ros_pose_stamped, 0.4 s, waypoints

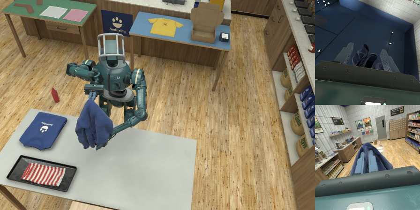R 628 75 1562, 98 17 6, 17 -99 -1, 7. L 673 41 1134, 86 -21 47, 24 97 -1, 72. Base. Camera 1492 545 2618, -66 -7 -75, -18 98 7
right_pose: {position: {x: 0.6279, y: 0.0747, z: 1.5622}, orientation: {x: -0.684, y: -0.055, z: -0.725, w: 0.063}}
right_gripper: {position: 0.0073}
left_pose: {position: {x: 0.6725, y: 0.0410, z: 1.1338}, orientation: {x: 0.059, y: 0.510, z: -0.107, w: 0.852}}
left_gripper: {position: 0.0717}
base: {forward: 0.0000, left: 0.0000, turn_left: 0.000}

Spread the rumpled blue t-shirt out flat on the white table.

right_pose: {position: {x: 0.6278, y: 0.0746, z: 1.5626}, orientation: {x: -0.683, y: -0.055, z: -0.726, w: 0.063}}
right_gripper: {position: 0.0059}
left_pose: {position: {x: 0.6962, y: 0.0337, z: 1.1457}, orientation: {x: 0.086, y: 0.464, z: -0.177, w: 0.864}}
left_gripper: {position: 0.0576}
base: {forward: 0.0000, left: 0.0001, turn_left: 0.000}
